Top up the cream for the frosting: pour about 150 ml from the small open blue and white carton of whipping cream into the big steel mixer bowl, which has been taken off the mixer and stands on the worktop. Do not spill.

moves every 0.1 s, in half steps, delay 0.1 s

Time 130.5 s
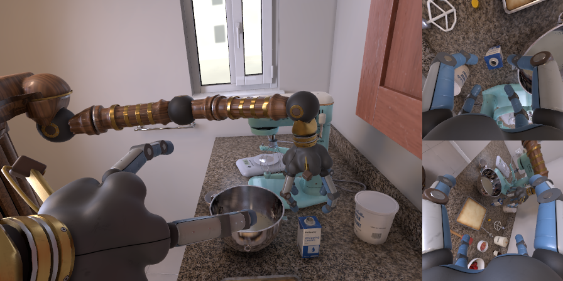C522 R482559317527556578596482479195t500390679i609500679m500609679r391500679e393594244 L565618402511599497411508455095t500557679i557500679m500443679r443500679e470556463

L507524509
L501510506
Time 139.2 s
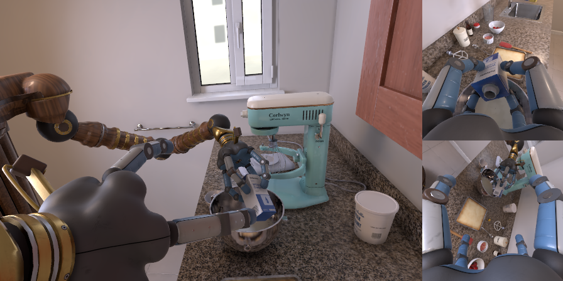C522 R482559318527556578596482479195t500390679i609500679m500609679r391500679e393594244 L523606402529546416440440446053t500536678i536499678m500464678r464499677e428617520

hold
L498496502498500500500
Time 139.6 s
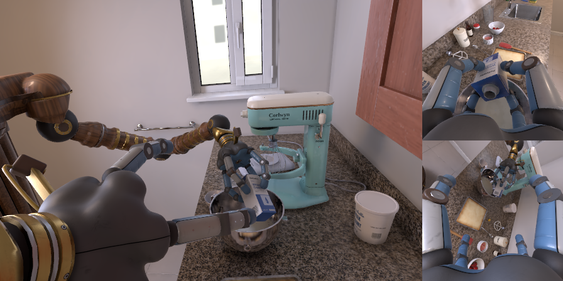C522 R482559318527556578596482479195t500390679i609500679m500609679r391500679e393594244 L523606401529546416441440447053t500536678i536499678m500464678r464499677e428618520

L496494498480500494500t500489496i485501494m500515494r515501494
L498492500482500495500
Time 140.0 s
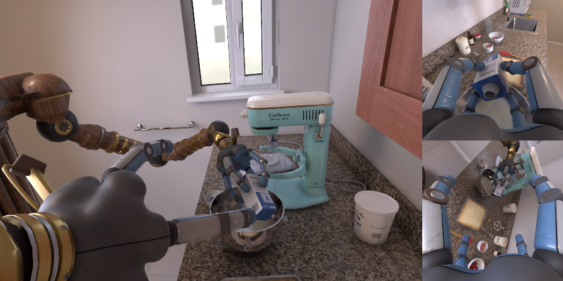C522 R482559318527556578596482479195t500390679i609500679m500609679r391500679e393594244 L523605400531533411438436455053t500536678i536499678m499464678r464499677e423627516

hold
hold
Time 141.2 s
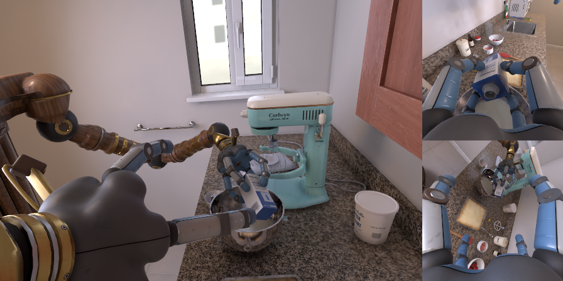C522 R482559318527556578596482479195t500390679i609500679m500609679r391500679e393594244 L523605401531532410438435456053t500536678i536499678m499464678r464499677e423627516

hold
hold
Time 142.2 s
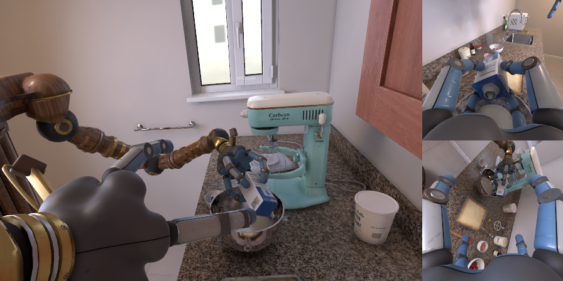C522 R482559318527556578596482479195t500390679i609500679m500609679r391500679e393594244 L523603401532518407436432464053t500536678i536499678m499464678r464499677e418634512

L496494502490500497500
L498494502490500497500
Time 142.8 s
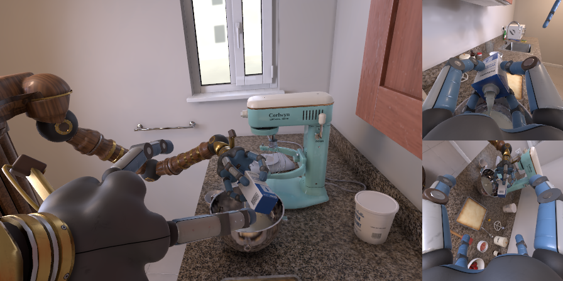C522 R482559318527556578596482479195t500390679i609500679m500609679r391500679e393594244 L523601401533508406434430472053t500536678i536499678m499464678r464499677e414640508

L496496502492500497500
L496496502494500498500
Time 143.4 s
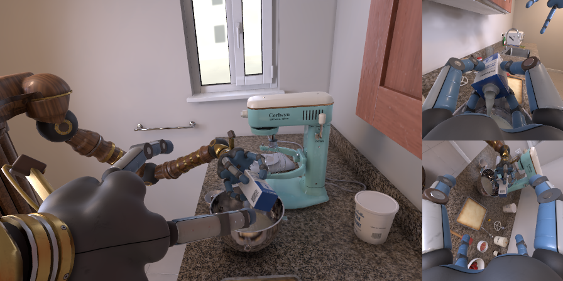C522 R482559318527556578596482479195t500390679i609500679m500609679r391500679e393594244 L523601401533501405433429477053t500536678i536499678m499464678r464499677e412643505

L498494502492500497500
L498494504494500498500
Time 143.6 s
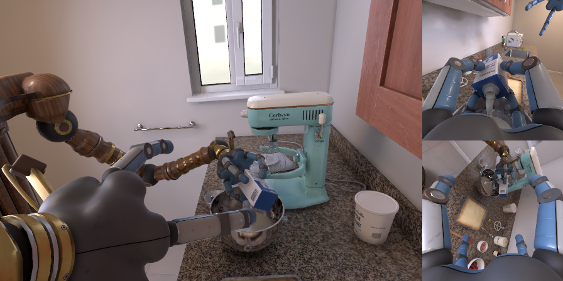C522 R482559318527556578596482479195t500390679i609500679m500609679r391500679e393594244 L523600401532498405433429479053t500536678i536499678m499464678r464499677e412644503

L498496502494500498500
L496498502494500500500
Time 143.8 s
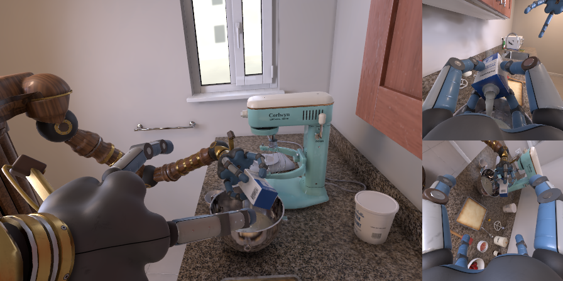C522 R482559318527556578596482479195t500390679i609500679m500609679r391500679e393594244 L523600401533496406432429480053t500536678i536499678m499464678r464499677e411645502

L496498502494500500500
L498496502492500497500
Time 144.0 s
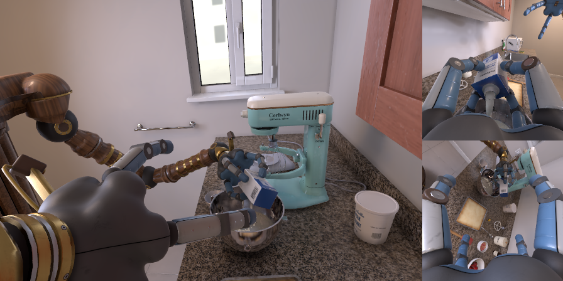C522 R482559318527556578596482479195t500390679i609500679m500609679r391500679e393594244 L523600401532494406432429481053t500536678i536499678m499464678r464499677e411645502

L498496502492500497500
L498496502494500500500
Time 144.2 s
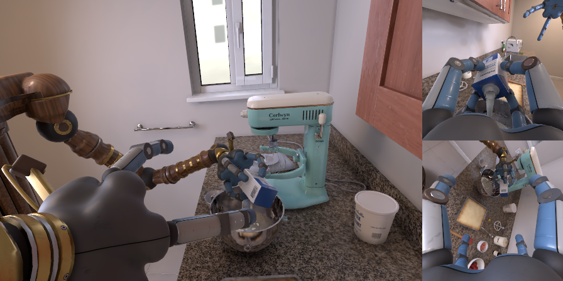C522 R482559318527556578596482479195t500390679i609500679m500609679r391500679e393594244 L523599401532491406432429483053t500536678i536499678m499464678r464499677e410646501

L498496504496500498500
L496496504496500498500
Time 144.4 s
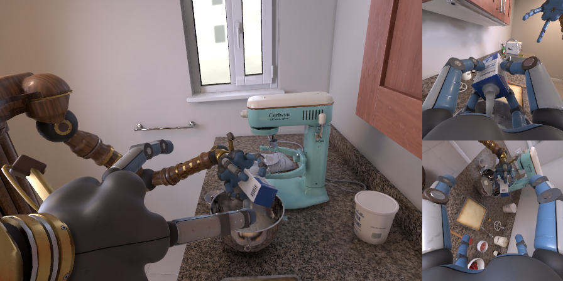C522 R482559318527556578596482479195t500390679i609500679m500609679r391500679e393594244 L523599401532489406432429485053t500536678i536499678m499464678r464499677e409647499

L496496502496500500500
hold
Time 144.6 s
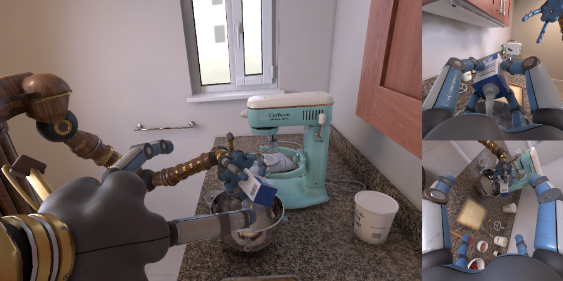C522 R482559318527556578596482479195t500390679i609500679m500609679r391500679e393594244 L523599401532487406431429486053t500536678i536499678m499464678r464499677e409648499

hold
hold
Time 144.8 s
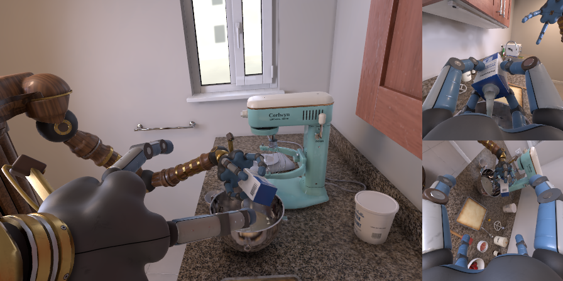C522 R482559318527556578596482479195t500390679i609500679m500609679r391500679e393594244 L523599401532487406431429486053t500536678i536499678m499464678r464499677e409648499

hold
hold
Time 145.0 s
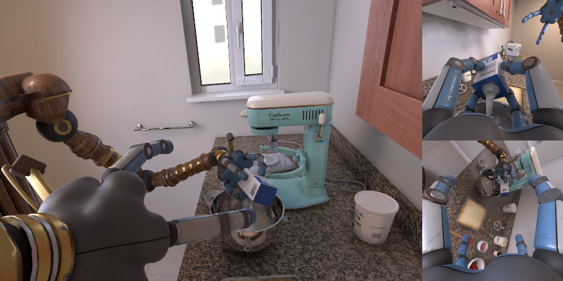C522 R482559318527556578596482479195t500390679i609500679m500609679r391500679e393594244 L523599401532487406431429486053t500536678i536499678m499464678r464499677e409648499

hold
hold
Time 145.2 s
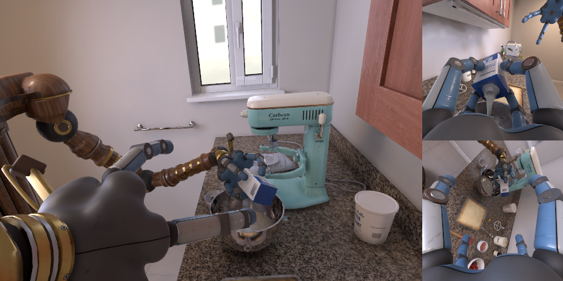C522 R482559318527556578596482479195t500390679i609500679m500609679r391500679e393594244 L523599401532487406431429486053t500536678i536499678m499464678r464499677e409648499

hold
hold
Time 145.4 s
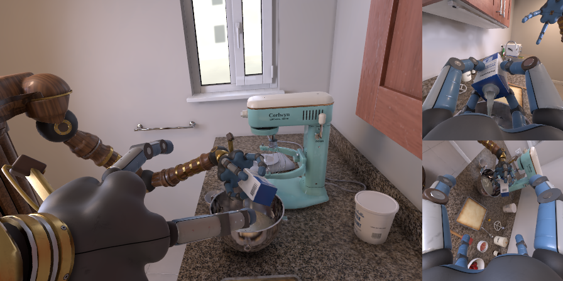C522 R482559318527556578596482479195t500390679i609500679m500609679r391500679e393594244 L523599401532487406431429486053t500536678i536499678m499464678r464499677e409648499

hold
hold
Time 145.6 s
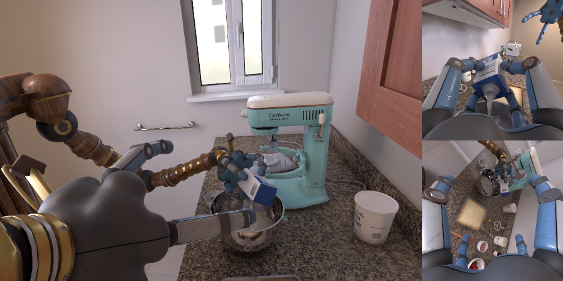C522 R482559318527556578596482479195t500390679i609500679m500609679r391500679e393594244 L523599401532487406431429486053t500536678i536499678m499464678r464499677e409648499

hold
hold
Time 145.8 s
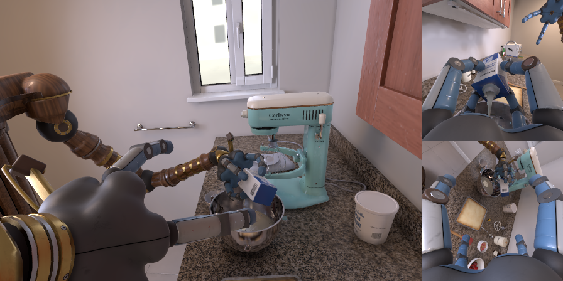C522 R482559318527556578596482479195t500390679i609500679m500609679r391500679e393594244 L523599401532487406431429486053t500536678i536499678m499464678r464499677e409648499

hold
hold
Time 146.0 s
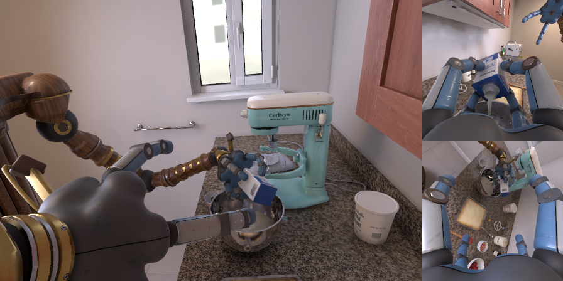C522 R482559318527556578596482479195t500390679i609500679m500609679r391500679e393594244 L523599401532487406431429486053t500536678i536499678m499464678r464499677e409648499

hold
L498498502502500500500
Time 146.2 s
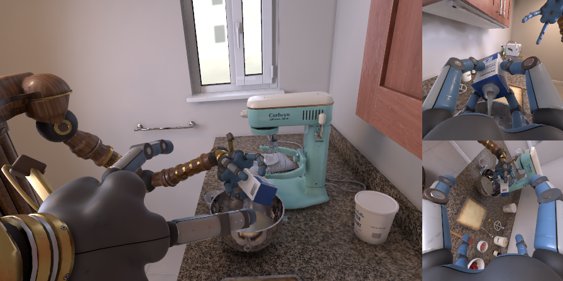C522 R482559318527556578596482479195t500390679i609500679m500609679r391500679e393594244 L523599401532487406431429486053t500536678i536499678m499464678r464499677e409648499

L498500502508500501500
L498502500514500503500
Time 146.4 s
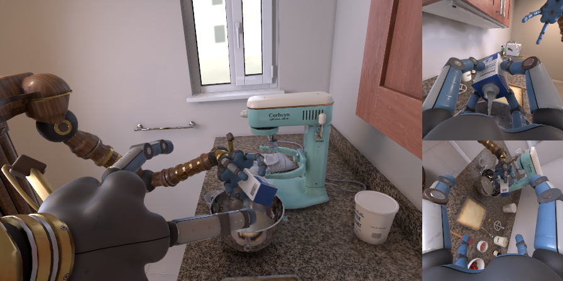C522 R482559318527556578596482479195t500390679i609500679m500609679r391500679e393594244 L523599401532489406431429485053t500536678i536499678m499464678r464499677e410647500

L498504500524500506500
L498506500531500509500
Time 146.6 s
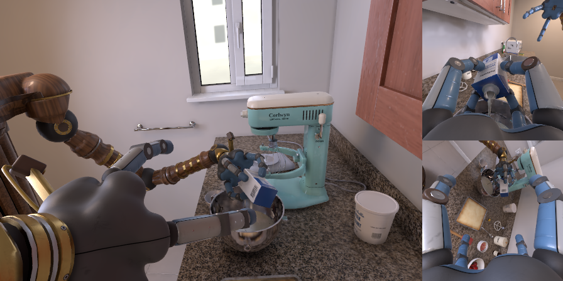C522 R482559318527556578596482479195t500390679i609500679m500609679r391500679e393594244 L523600401532493406432429482053t500536678i536499678m499464678r464499677e410646501

L498508502533500509500
L498510502533500509500
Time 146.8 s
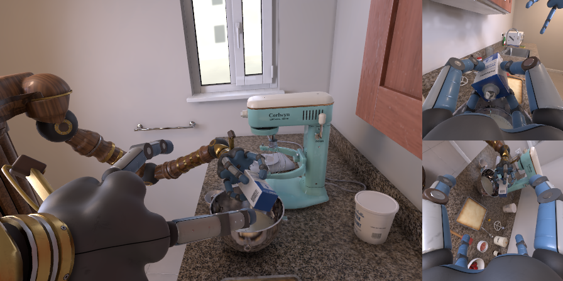C522 R482559318527556578596482479195t500390679i609500679m500609679r391500679e393594244 L523601400532508406435430471053t500536678i536499678m499464678r464499677e416638509

L498510502533500509500
L498508502534500507500
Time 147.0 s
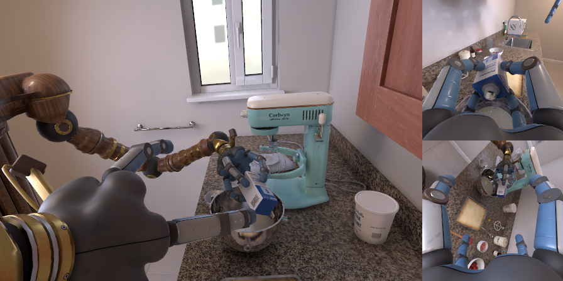C522 R482559318527556578596482479195t500390679i609500679m500609679r391500679e393594244 L523603401532521408437432463053t500536678i536499678m499464678r464499677e420631514

L498506502536500507500
L496506502535500509500
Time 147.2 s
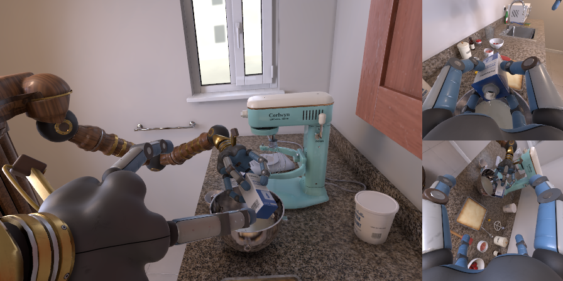C522 R482559318527556578596482479195t500390679i609500679m500609679r391500679e393594244 L523605401531534411439436454053t500536678i536499678m499464678r464499677e425623518

L496504504533500509500
L498502504533500509500
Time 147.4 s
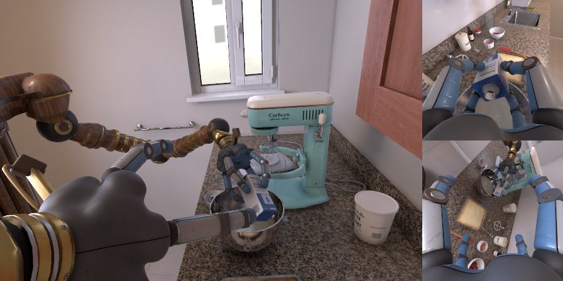C522 R482559318527556578596482479195t500390679i609500679m500609679r391500679e393594244 L523606401530543415440439448053t500536678i536499678m499464678r464499677e427619519

L498496506533500509500
L498490506534500507500
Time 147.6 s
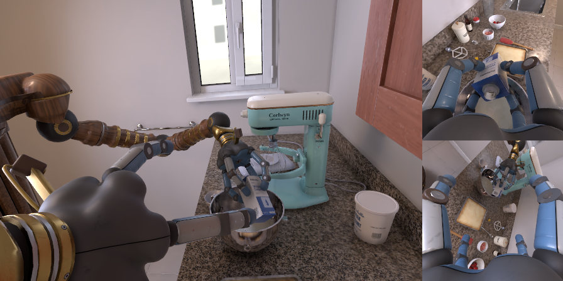C522 R482559318527556578596482479195t500390679i609500679m500609679r391500679e393594244 L523607402528557423443446439053t500536678i536499678m499464678r464499677e435606522

L496486506534500507500
L496484506535500509500
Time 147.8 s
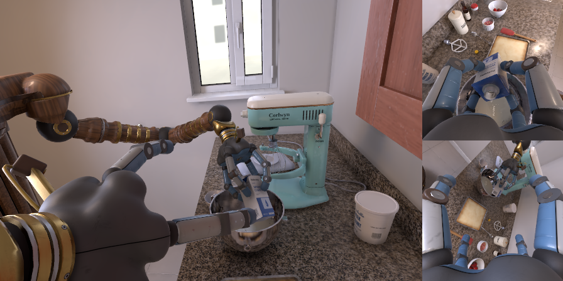C522 R482559318527556578596482479195t500390679i609500679m500609679r391500679e393594244 L523607402527567431444453432053t500536678i536499678m499464678r464499677e440597522

L498484506535500509500
L505484506533502509500
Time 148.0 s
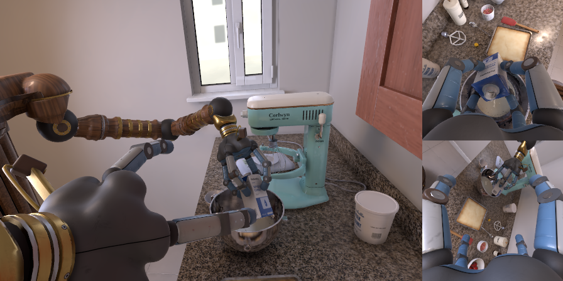C522 R482559318527556578596482479195t500390679i609500679m500609679r391500679e393594244 L523606403525575438445458428053t500536678i536499678m499464678r464499677e443592521

L528484504530504506500
L554482502526508506500
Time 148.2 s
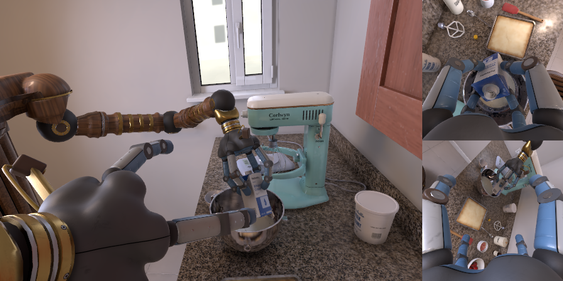C522 R482559318527556578596482479195t500390679i609500679m500609679r391500679e393594244 L523605404522583448446466423053t500536678i536499678m499464678r464499677e448582519

L576482500522514504500e554438424
L591486495520518502500e556444406
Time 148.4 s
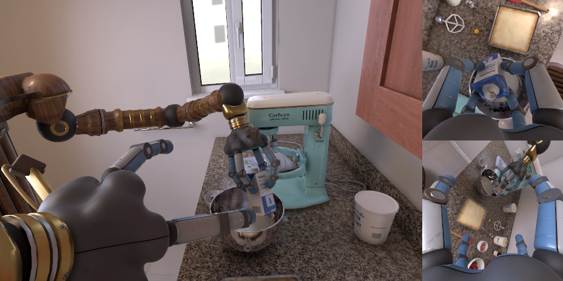C522 R482558318528556578596482479195t500390679i609500679m500609679r391500679e393594244 L529603404518588456444472422053t500536678i536499678m499464678r464499677e454574513

L589492493522520502500
L583494493524522500500
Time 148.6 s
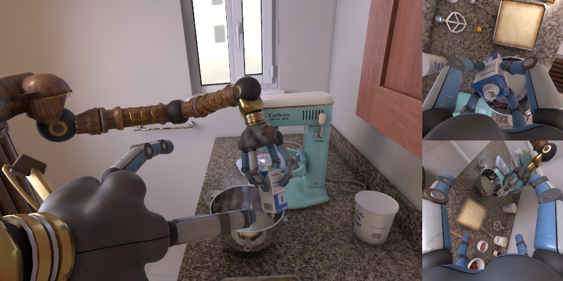C522 R482559318528556578596482479195t500390679i609500679m500609679r391500679e393594244 L539602404514591462439477424053t500536678i536499678m499464678r464499677e459568503

L573498494526524498500
L563504493526524496500
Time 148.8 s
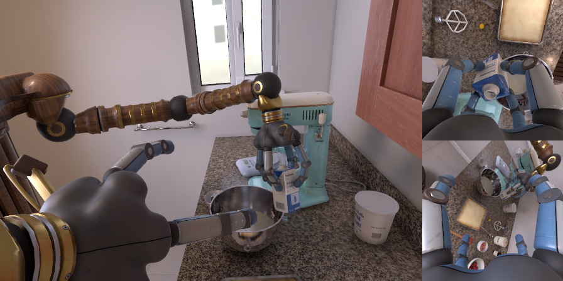C522 R482559318527556578596482479195t500390679i609500679m500609679r391500679e393594244 L549602403510594469433483428053t500536678i536499678m499464678r464499677e464561492

L553514494524524496500
L547524496525524494500
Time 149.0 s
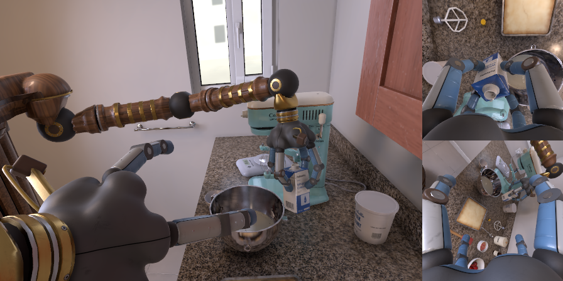C522 R482559317527556578596482479195t500390679i609500679m500609679r391500679e393594244 L557603402507598479424491435053t500536678i536499678m499464678r464499677e468553474

L538538497525524494500
L532550497525524492500
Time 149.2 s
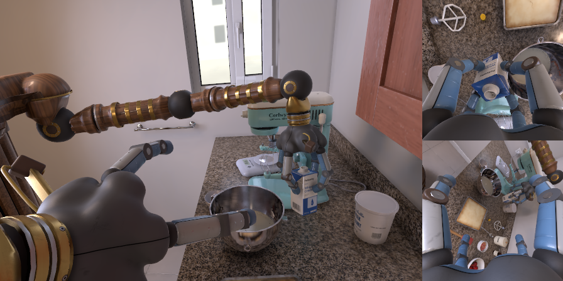C522 R482559317527556578596482479195t500390679i609500679m500609679r391500679e393594244 L562606402506599487419498442053t500536678i536499678m499464678r464499677e469552463

L522572500519520492500
L512592503512516495500
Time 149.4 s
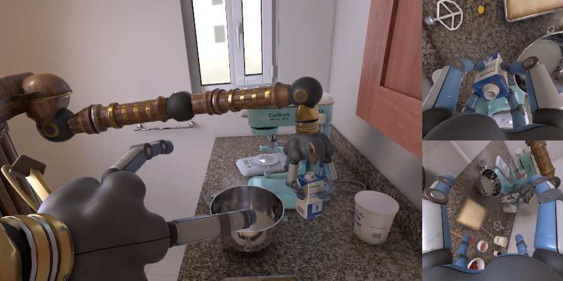C522 R482559318527556578596482479195t500390679i609500679m500609679r391500679e393594244 L565610401507600493415502448053t500536678i536499678m499464678r464499677e470552459

L503600506506510497500
L498598504
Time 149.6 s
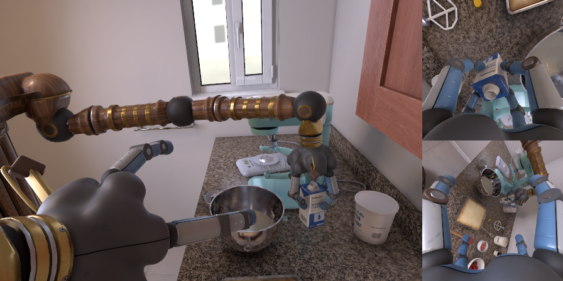C522 R482559317527556578596482479195t500390679i609500679m500609679r391500679e393594244 L567623401508600498411506454053t500536678i536499678m499464678r464499677e470559455

L494588505
L492576503
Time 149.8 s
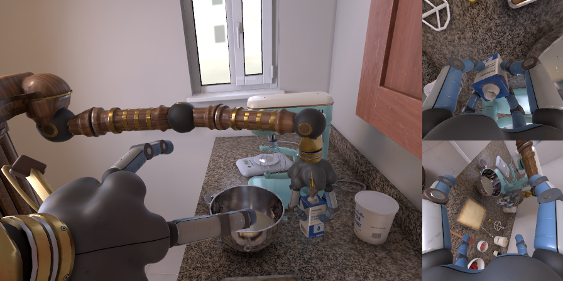C522 R482559318527556578596482479195t500390679i609500679m500609679r391500679e393594244 L568631402509600498411507455053t500536678i536499678m499464678r464499677e470562455

L492562503
L492550503
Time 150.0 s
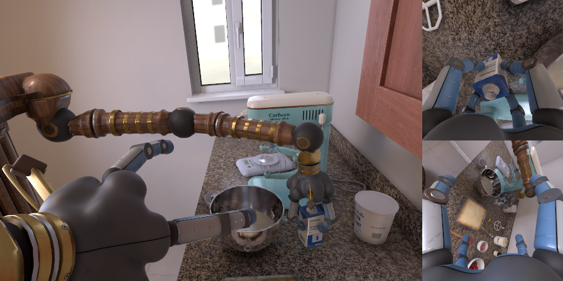C522 R482559318527556578596482479195t500390679i609500679m500609679r391500679e393594244 L567642402509600498411507455053t500536678i536499678m499464678r464499677e469568456

L494532503
L496518504
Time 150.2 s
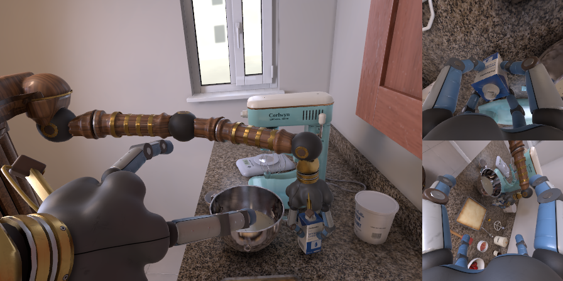C522 R482559317527556578596482479195t500390679i609500679m500609679r391500679e393594244 L567646402509600498411507455053t500536678i536499678m499464678r464499677e469569456

L496510504
L496506504
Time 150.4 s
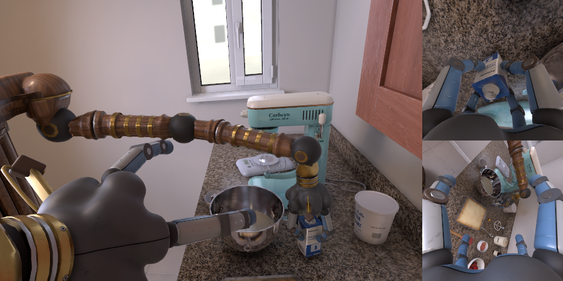C522 R482559318527556578596482479195t500390679i609500679m500609679r391500679e393594244 L567649402509600498411507455053t500536678i536499678m499464678r464499677e469571456

L496502504
hold
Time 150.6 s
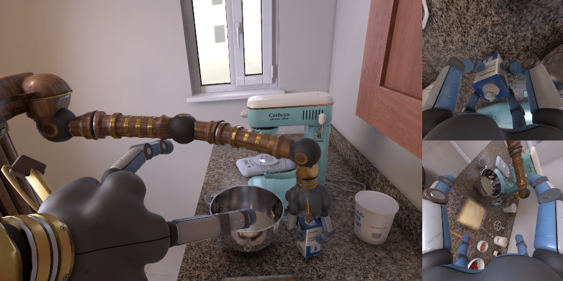C522 R482559318527556578596482479195t500390679i609500679m500609679r391500679e393594244 L567649402509600498411507455053t500536678i536499678m499464678r464499677e469571456

L496500502
hold
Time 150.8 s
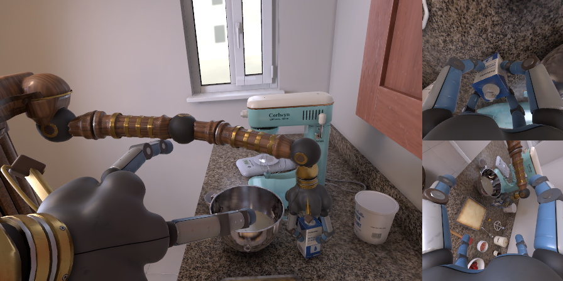C522 R482559318527556578596482479195t500390679i609500679m500609679r391500679e393594244 L567649402509600498411507455053t500536678i536499678m499464678r464499677e469571456

hold
hold
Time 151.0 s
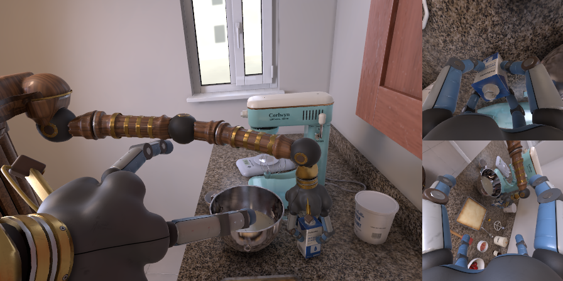C522 R482559318527556578596482479195t500390679i609500679m500609679r391500679e393594244 L567649402509600498411507455053t500536678i536499678m499464678r464499677e469571456

hold
hold
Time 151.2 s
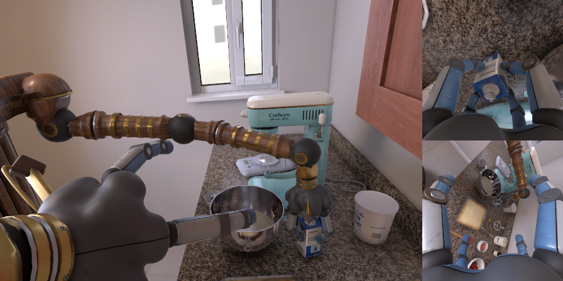C522 R482559318527556578596482479195t500390679i609500679m500609679r391500679e393594244 L567649402509600498411507455053t500536678i536499678m499464678r464499677e469571456

hold
hold
